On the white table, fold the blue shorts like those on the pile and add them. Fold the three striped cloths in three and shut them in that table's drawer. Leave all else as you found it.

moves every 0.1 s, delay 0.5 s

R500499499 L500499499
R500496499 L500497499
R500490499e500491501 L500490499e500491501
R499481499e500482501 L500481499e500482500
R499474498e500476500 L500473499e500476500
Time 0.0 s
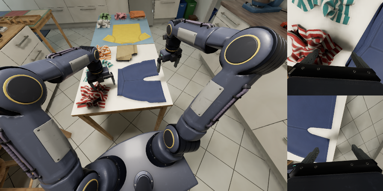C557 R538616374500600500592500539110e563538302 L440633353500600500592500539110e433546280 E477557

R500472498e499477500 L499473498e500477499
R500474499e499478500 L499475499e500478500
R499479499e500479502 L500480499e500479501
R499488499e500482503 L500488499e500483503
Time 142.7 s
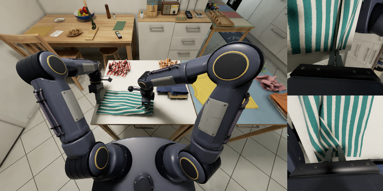C556 R506651332500600500507500600015e555542299 L428652335500577436501436423002e425558311 E500556

R506493493496516510509 L502499498499500500500
R508494491496515510500 L502499498
R509494491496516510507 L503499499
R509494490495516510500
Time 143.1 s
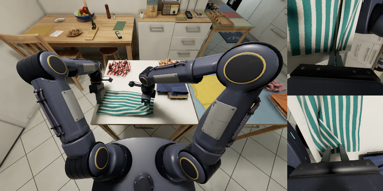C556 R506645332496600498519502598035e558540295 L429653335500577436501436423002e426558311 E500556

R510495489495516510508 L502499498
R510495490496516510500 L502500498
R509495490496516510507
R508496492496516510500 L502499499
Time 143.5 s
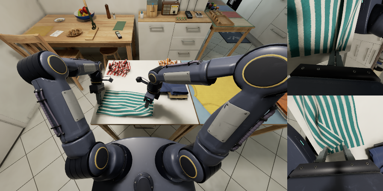C556 R509643330482598495540512591057e565539290 L430652335500576436501436424002e426558312 E500556

R507497493496516510507 L502499499
R506497495496516510500
R504497496495515510503
R501498498493513509500 L501499499
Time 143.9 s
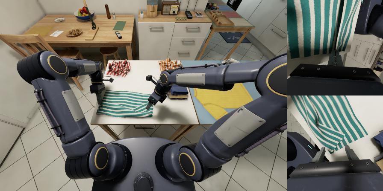C556 R512640326467594495557524578072e573537283 L430652334500576436501436424002e426558312 E500556

R500500500492512508504
R500501500491511508500 L502499499
R500501501491511508503
R499502501491511508500
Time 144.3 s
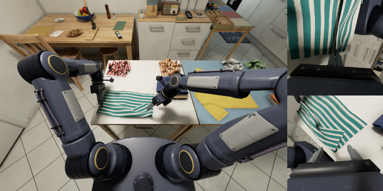C556 R515639324453588499569537562083e578537277 L431652334500576436501436424002e426558312 E500556

R499503502491511508503
R499503502491511508500 L501500499
R499503502491511508504
R499503501491511508500
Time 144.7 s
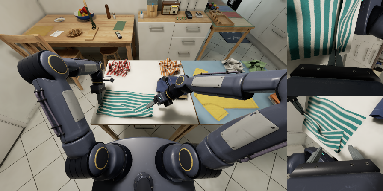C556 R515639324443582498573552544090e580538277 L431652334500576436501436424002e426558312 E500556

R500502501491511508503
R500501502491511508500
R499501502491510507500 L501499499
R499501501495506505500
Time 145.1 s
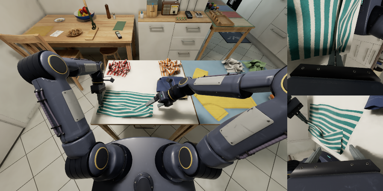C556 R515641325434575497572565525097e582540280 L431652334500576436501436424002e426558312 E500556

hold
R500499499500500500500
hold
hold
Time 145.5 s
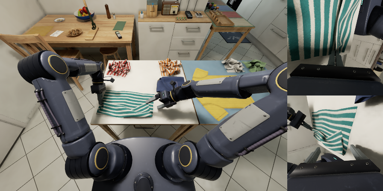C556 R514642326425566499566575505100e585542284 L432652334500576436501436424002e426558312 E500556

R499501497
R497502494
R495504491
R493504490
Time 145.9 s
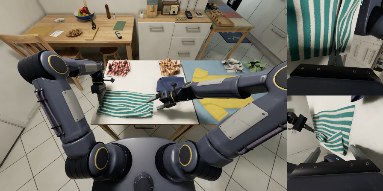C556 R514642326423564500564577500100e586543285 L432652334500576436501436424002e426558312 E500556

R493504491
R492503494
R492502496
R492501498
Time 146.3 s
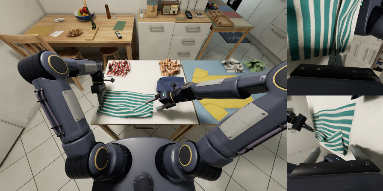C556 R513643325424564500564576500100e586543285 L432652334500576436501436424002e426558312 E500556

R491500499
R491500499
R490500499
R490500499
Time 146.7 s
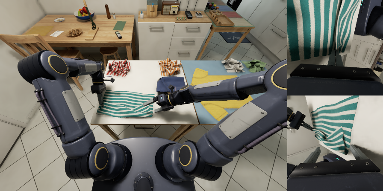C556 R510644322424564500564576500100e586543287 L432652334500576436501436424002e426558312 E500556

R490500500
R490499500
R490499501
R489499500
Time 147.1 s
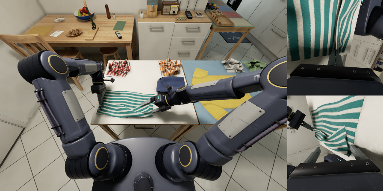C556 R507645322424564499564576500100e585544289 L432652334500576436501436424002e426558312 E500556

R490499501
R493499500
R496499500
hold
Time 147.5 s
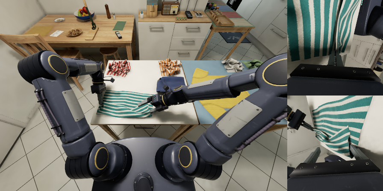C556 R502645322424565500565576500100e584545291 L432652334500576436501436424002e426558312 E500556

hold
hold
R500499501
R499499504
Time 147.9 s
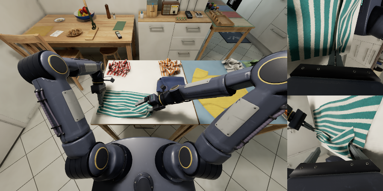C556 R499645323424565500565576500100e582545293 L432652334500576436501436424002e427558312 E500556

R499499507
R499499508
R499499508
R498499508500501500500
R499499508
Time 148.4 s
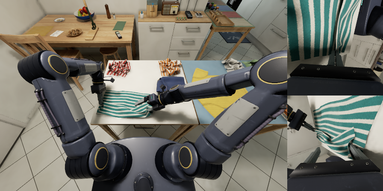C556 R499644323424564500564576500100e582545293 L432652334500576436501436424002e426558312 E500556

R499499506
hold
hold
hold
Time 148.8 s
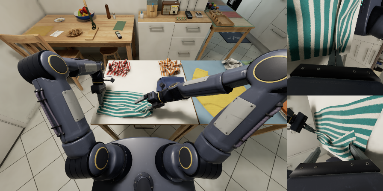C556 R498644327424564499564576500100e581546295 L432652334500576436501436424002e426558312 E500556

hold
R501501499501500499483
R501502499501500498475
R501503499500500497500
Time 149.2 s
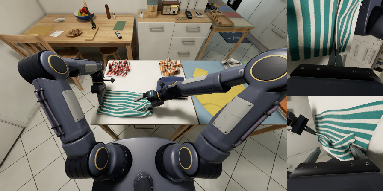C556 R498644329424564500564576500100e581546296 L432652334500576436501436424002e427558312 E500556

R501503500500500497464
R502503500500500497500
R502503499500500497477
R502504499
R503504499500499498490
R504505499500500498500
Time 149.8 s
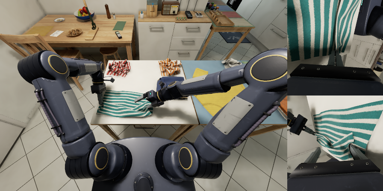C556 R498645329425566500566575500090e580546296 L432652334500576436501436424002e426558312 E500556

R504504499500500497489
R505505498
R506505499501500498490
R506505499500500498500
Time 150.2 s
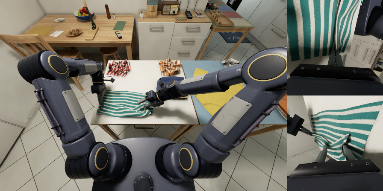C556 R498647329428569500569572500053e578545296 L432652334500576436501436424002e427558312 E500556

R506505499500500497489
R506504499
R506504499500500498489
R506504500500500498500
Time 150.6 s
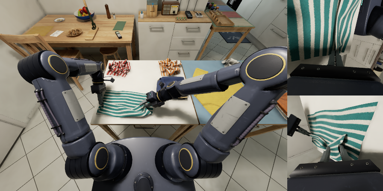C556 R500649329430571500571570500032e578545297 L432652334500576436501436424002e427558312 E500556

R504503500500500498500
R503502499500500498500
R502501499501500498500
hold
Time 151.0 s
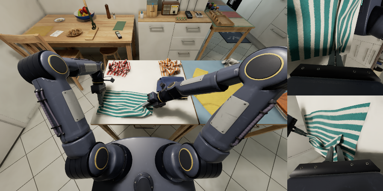C556 R503651329432573500573568500011e577545297 L432652334500576436501436424002e427558312 E500556

R501500499500500499500
hold
hold
hold
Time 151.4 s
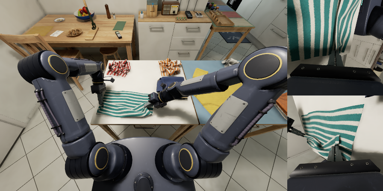C556 R504652329434575500575566500002e577545297 L432652334500576436501436424002e426558312 E500556

R502496498 L500497498502500500500
R505493498 L499494496504500500500
R507491497 L499490495504501500500
R508490497 L499489495504501500500
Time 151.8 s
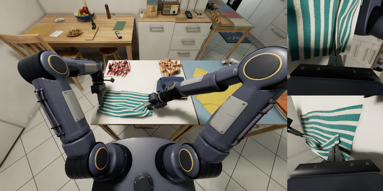C556 R505653329435576500576565500002e576545297 L432652334500576436501436424002e427558312 E500556

R509491497 L499490495504500500500
R510491497 L499490494504500500500
R510493497 L499491494504500500500
R511494497 L499492494504500500500
